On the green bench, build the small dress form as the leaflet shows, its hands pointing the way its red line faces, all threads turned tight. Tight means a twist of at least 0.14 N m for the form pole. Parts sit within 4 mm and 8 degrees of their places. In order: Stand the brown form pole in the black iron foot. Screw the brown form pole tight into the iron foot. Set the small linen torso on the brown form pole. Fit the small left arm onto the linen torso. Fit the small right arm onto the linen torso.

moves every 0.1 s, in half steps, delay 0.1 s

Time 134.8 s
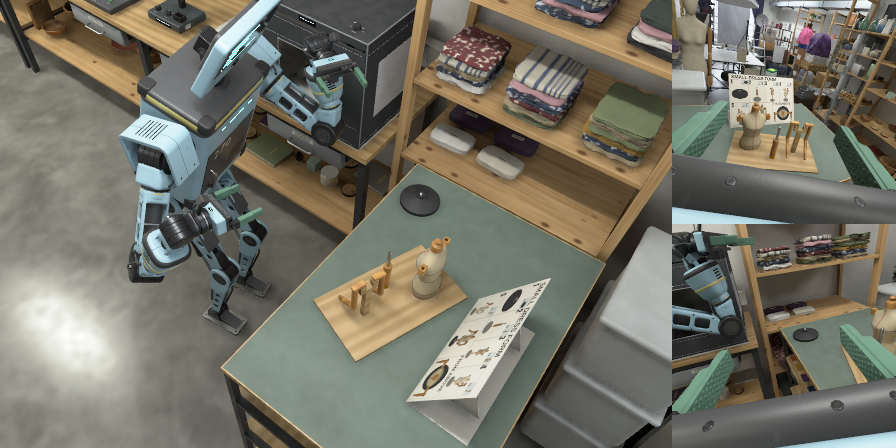C551 R451797513579507560561489421110e370859496 L518766592543507410410499457110e505838630

hold
R498490501e492488497 L496490502499500498500e515494544
R496472502499500498500e478466494 L493470503e528474608
R495456504498500496500e470446496 L493454505499500498500e520452640
R497456503e469440498 L498456505e500444635
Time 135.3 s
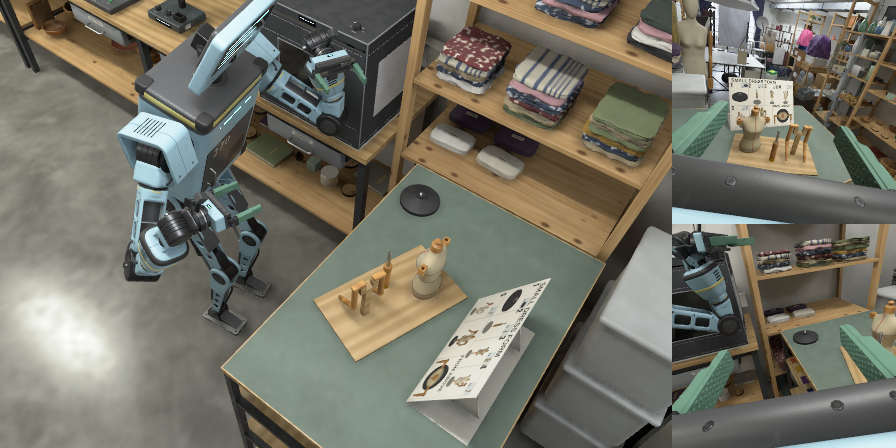C551 R450792513579506560561487421110e368855495 L517761593543506410410501457110e509835641

R502474499e471450499 L504476500e489456614
R505494498502500504500e473466499 L510500498502500504500e489472594
R505506498e481484497 L513514499e495490559
R503504501 L507510501e501500522
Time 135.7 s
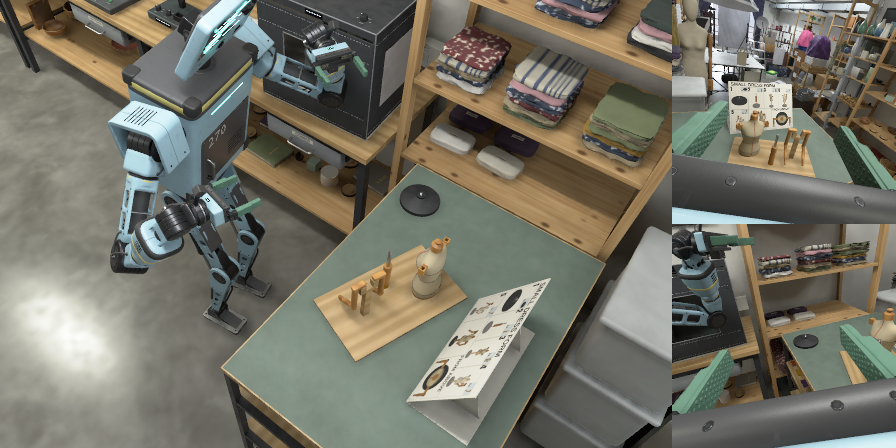C551 R451788513579507561561488422110e362844495 L518757592543507410410500457110e509824666

hold
hold
hold
B500499501
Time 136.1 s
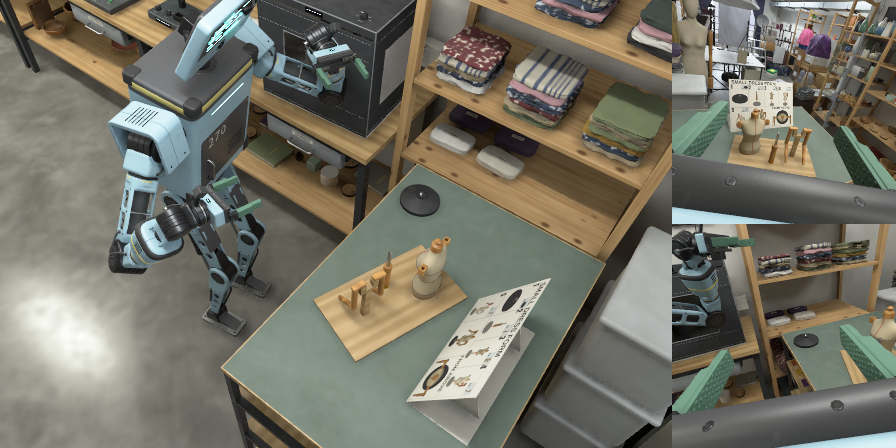C551 R451788513579507561561488422110e361844495 L518757592543507410410500457110e509825669

L499496503500500500500 B499495505
B499491511
B498486517
B497481521
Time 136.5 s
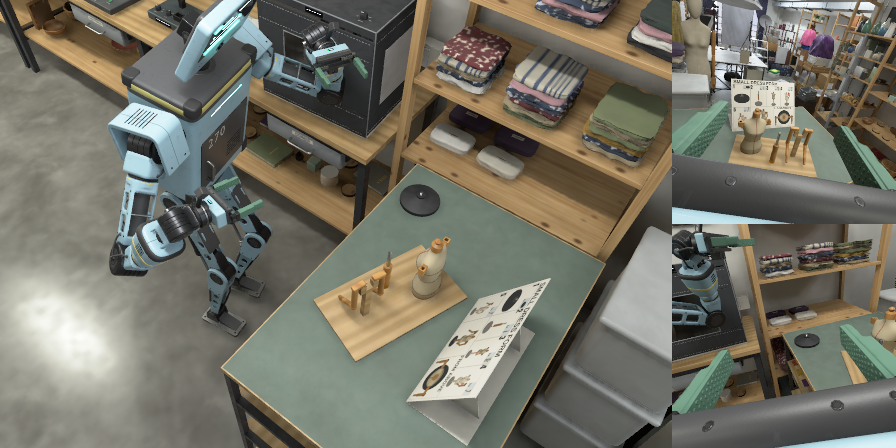C551 R452788512578507562563488423110e361844493 L517757593545507411411500455110e507824669

B496477525
B496474529
B496471533
B496468536
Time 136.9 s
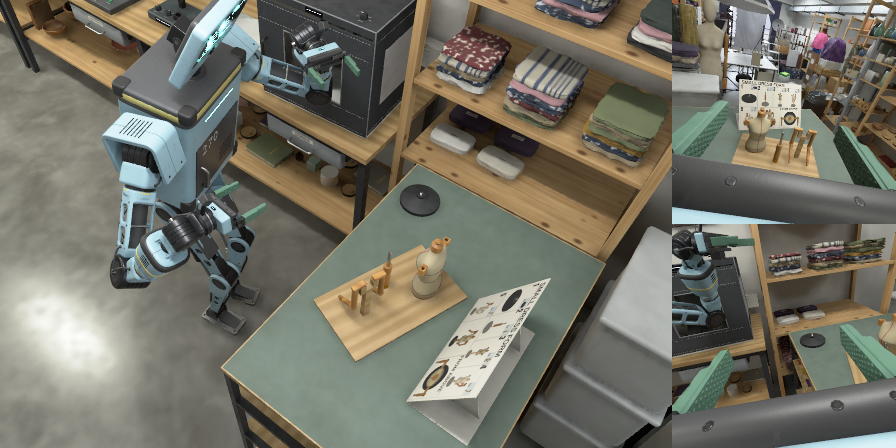C551 R453788508572507569569488428110e365844482 L512757594552507415415500448110e496824668

B496466539
B496464541
B495464542
B495463543
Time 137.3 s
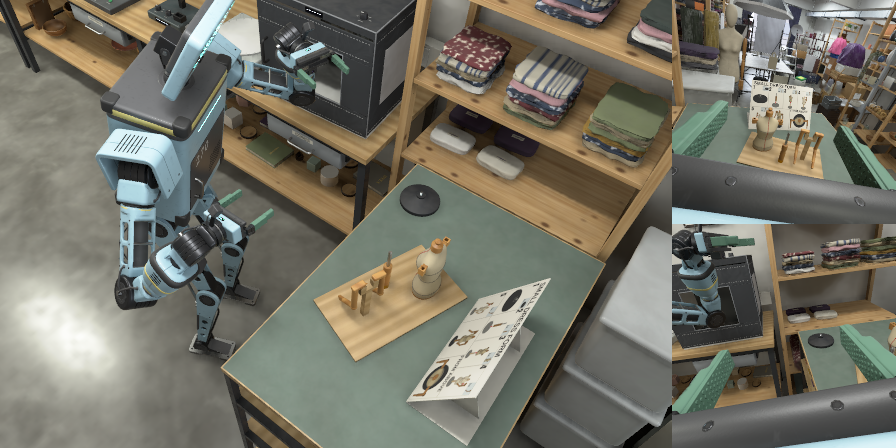C551 R457788502564507577577488437110e372844466 L505757594562507422422500438110e481824666

B495463543
B496464541
B496465540
B496467538
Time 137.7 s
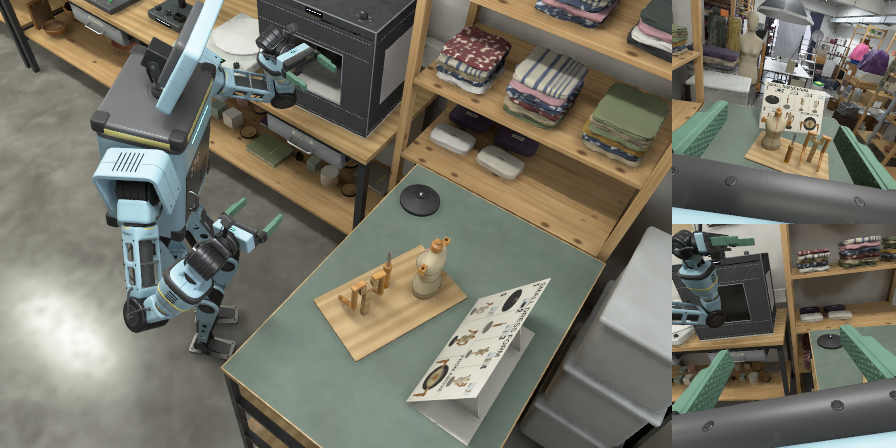C551 R462788496553507584584488448110e383844449 L497757594572507431430500428110e464824662

B496470535
B496473532
B496476528
B497480523
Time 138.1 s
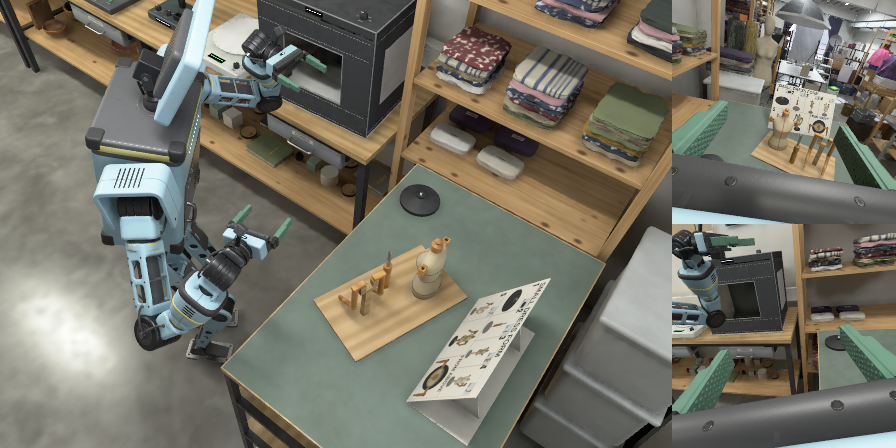C551 R466788492544507590589488457110e393844437 L491757593578507438438500421110e451824657

B497484518
B498488513
B499493508
hold
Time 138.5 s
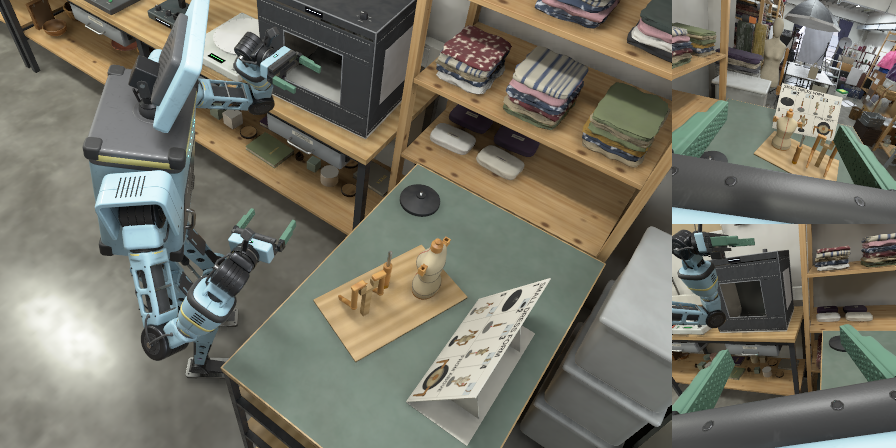C551 R468788490539507592592488461110e399844430 L488757592582507442442500418110e443824654

hold
hold
R500500500 L500500500
hold
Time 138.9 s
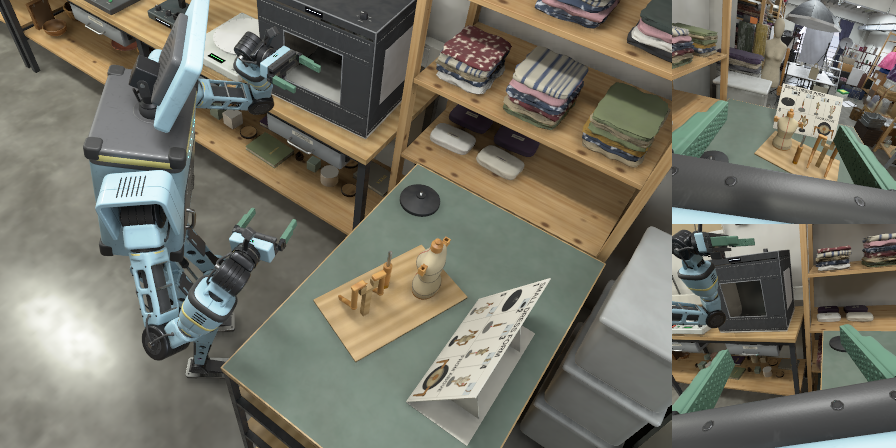C551 R468788490539507592592488462110e399844430 L488757593582507443442500418110e443824654

hold
hold
hold
E509500
E533500
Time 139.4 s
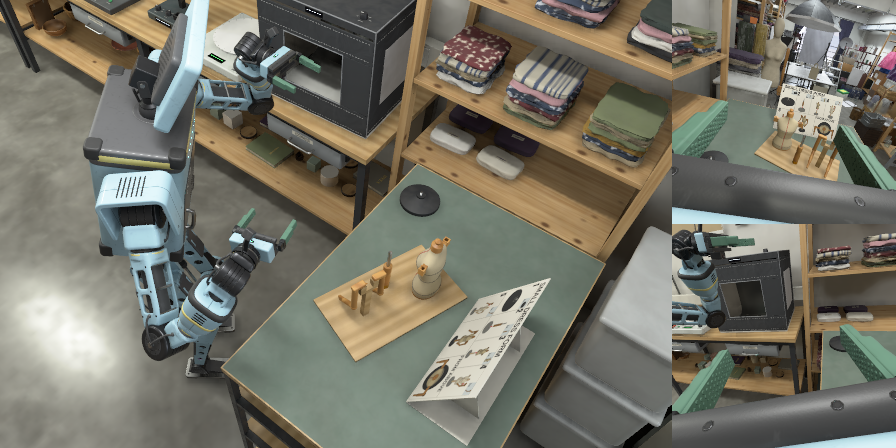C551 R468788490539507592592488462110e399844430 L488757592582507443443500418110e443824654

E566500
E598500
E622500
E632500
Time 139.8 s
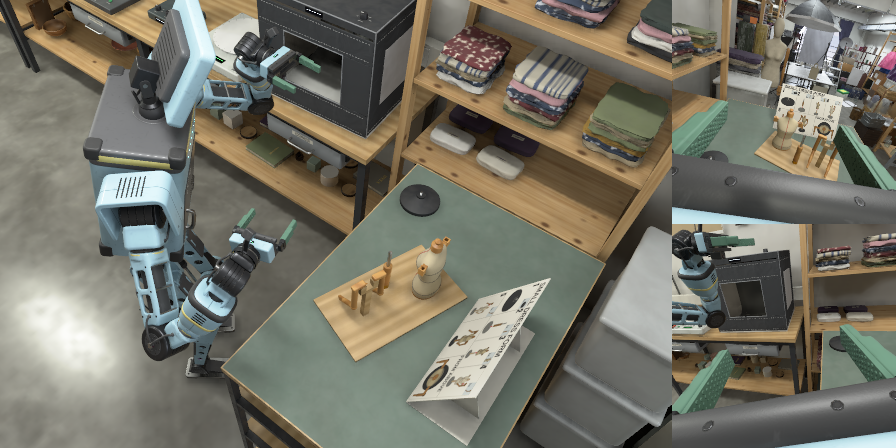C551 R468788490539507592592488462110e399844430 L488757592582507443442500418110e443824654

E627501
E608501
E577500
hold
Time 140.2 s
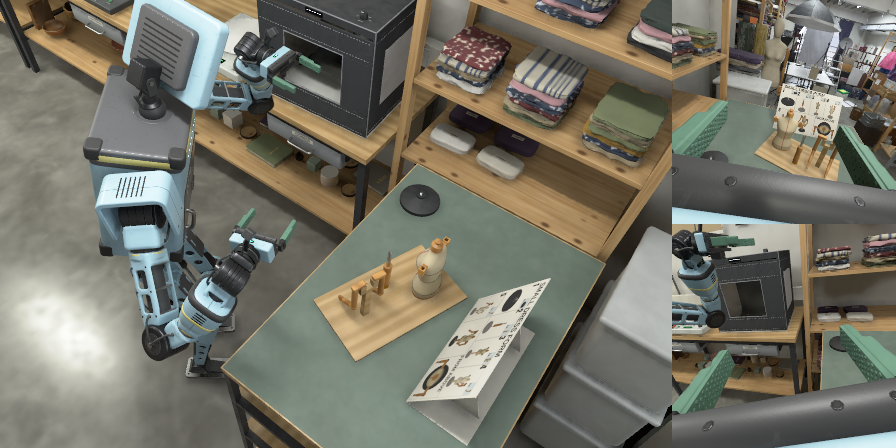C551 R468788490539507592592488462110e399844430 L488757592582507443442500418110e443824654

hold
hold
hold
hold
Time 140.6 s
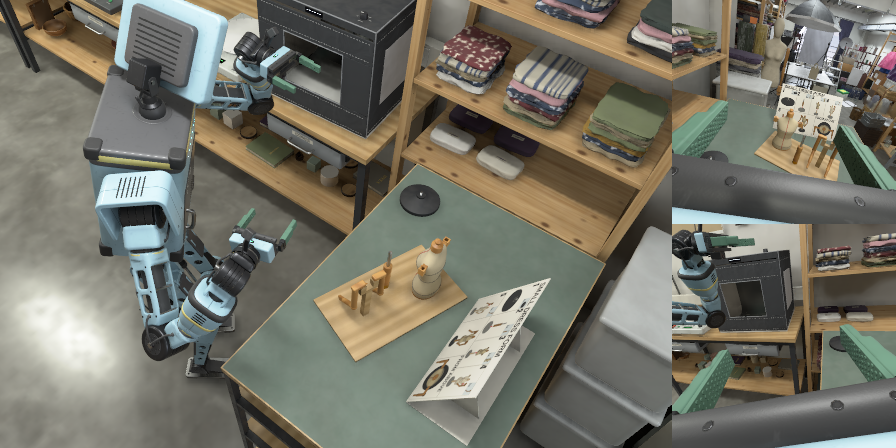C551 R468788490539507592592488462110e399844430 L488757592582507443442500418110e443824654

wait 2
B501500502
B502501509
B505503521
B508505533
B511507544
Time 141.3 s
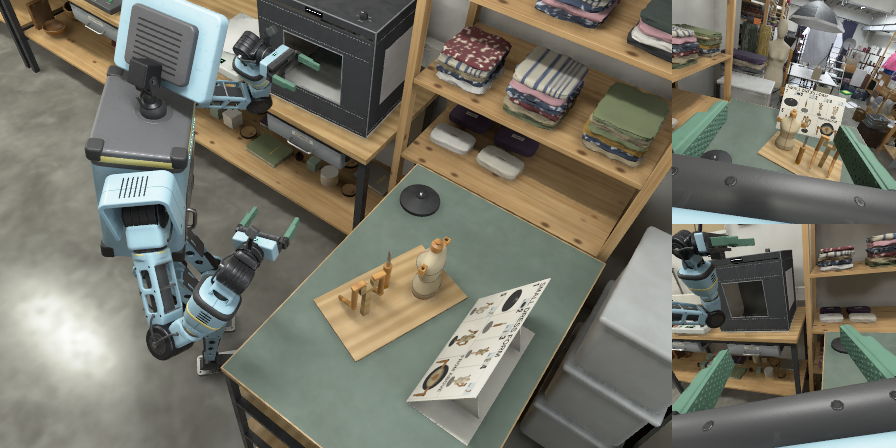C551 R471788493537506593593488464110e404844431 L488757596583507445445500417110e441824656

B513508553
B515509561
B517510567
B518512573
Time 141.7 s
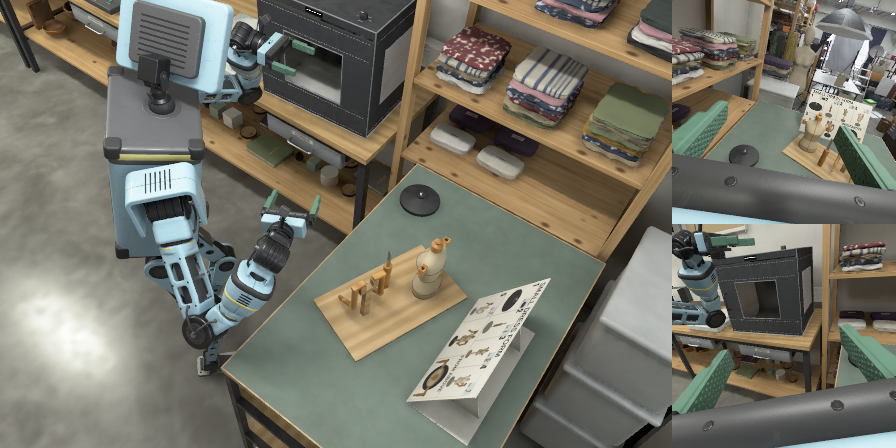C551 R484788512522507597597488479110e427844440 L485757616591507459459500409110e429824668

B518512576
B518512577
B519512576
B518511573
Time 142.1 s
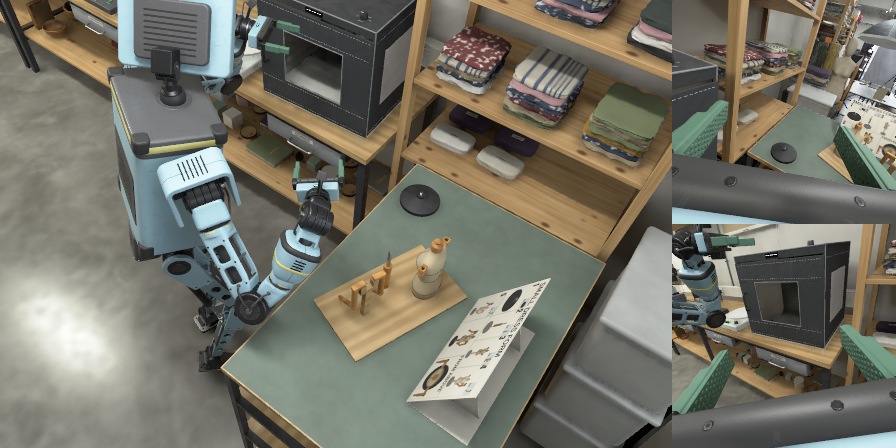C551 R498788544499507600599488502110e459844460 L475757645598507481481500402110e408824683

B517511569
B515510565
B513508556
B512507548
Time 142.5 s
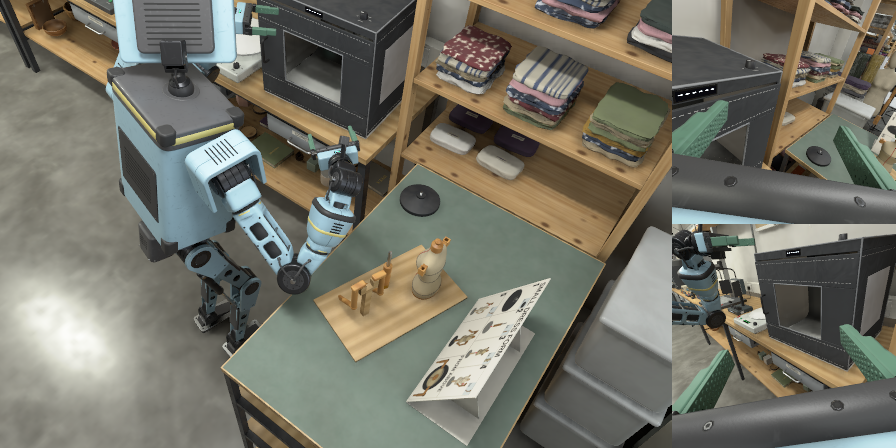C551 R504788575477507597597488523110e484844485 L460757669600507502502500400110e387824692

B510506538
B507504527
B504502515
hold
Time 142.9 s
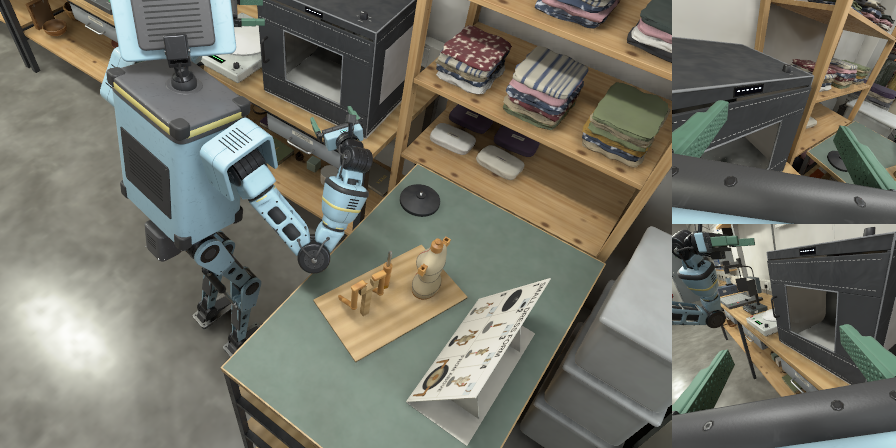C551 R505788593466507594593488535110e495844501 L449757681599507514514500401110e374824694

hold
hold
hold
hold
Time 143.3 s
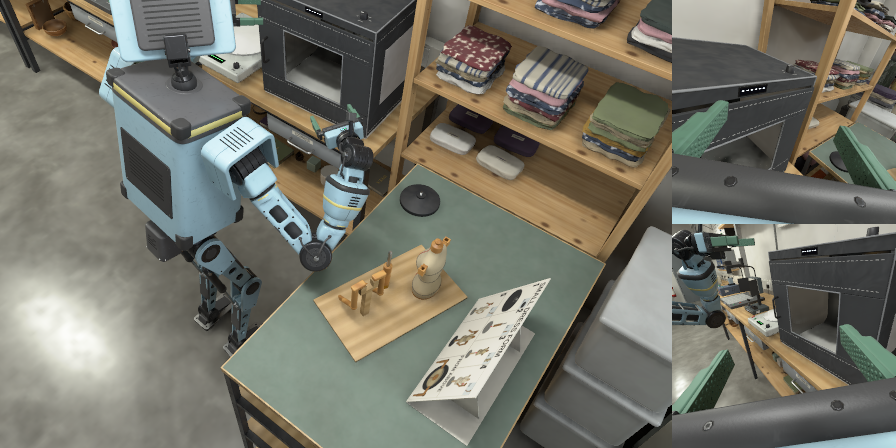C551 R504788593465507594593488535110e496844502 L448757681599507515515500401110e373824694

E494500
E475500
E443500
E410500
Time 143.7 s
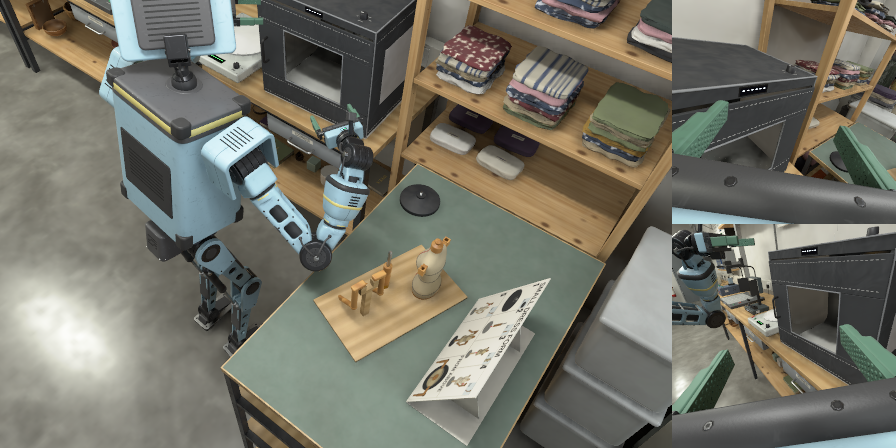C551 R504788594465507594593488535110e496844502 L448757681599507515515500401110e373824694

E385500
E374500
E381500
E403500
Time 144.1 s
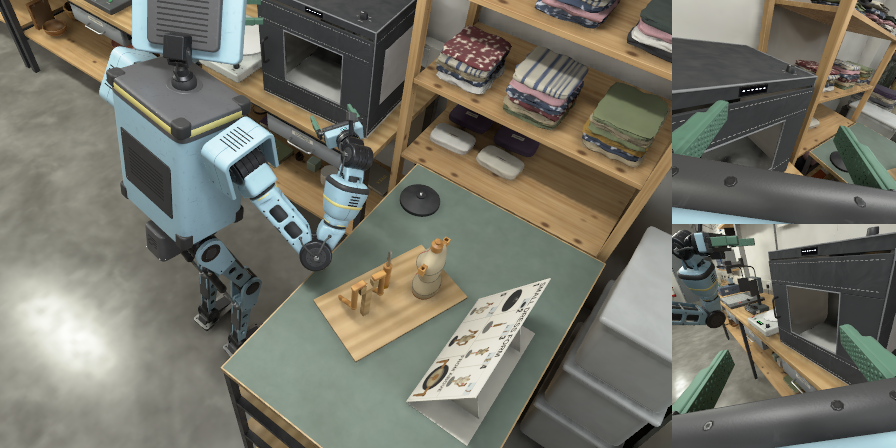C551 R504788594465507593593488535110e496844502 L448757681599507515515500401110e373824694

E438500
hold
hold
hold
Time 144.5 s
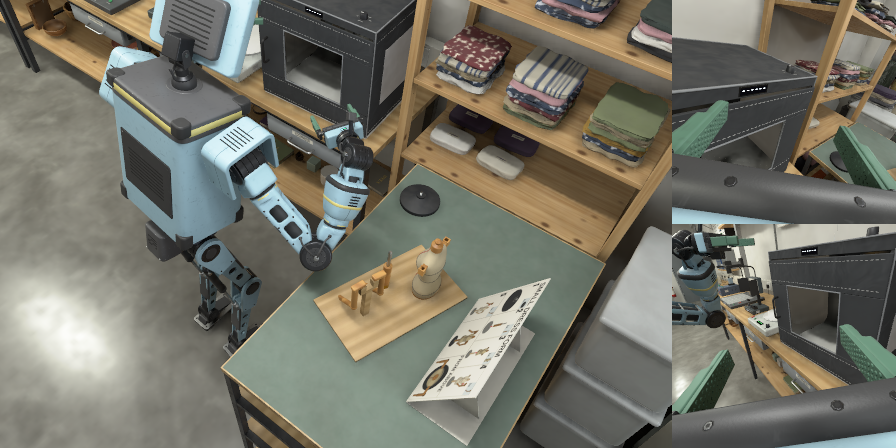C551 R504788594465507593593488535110e496844502 L448757681599507515515500401110e373824694

hold
hold
hold
R507510510498502501460 L495514506500500500460
R515524521496504501460 L489532515499498503460
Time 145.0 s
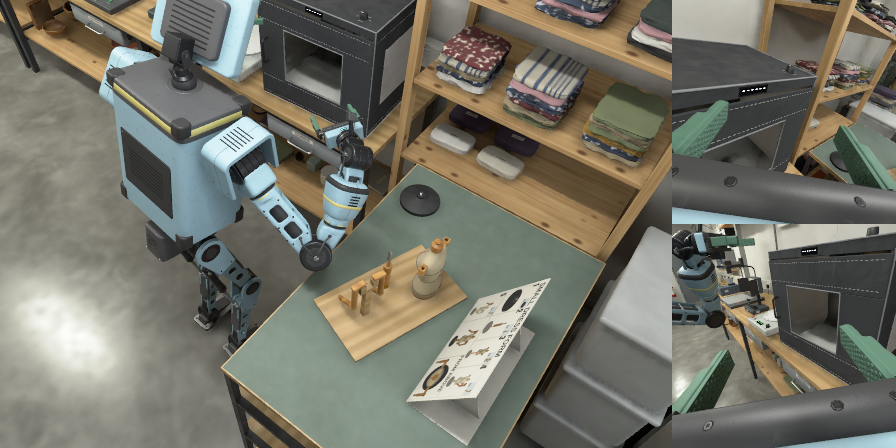C551 R505788594465507594593488535107e496844502 L448757681599507515515500401109e373824694

R524544539493506500460 L479554526499496506460
R535558554493508500460 L472574536497496507460
R540566562491510501460 L469586543497496507460
R544570567489510502460 L468590546498494508460
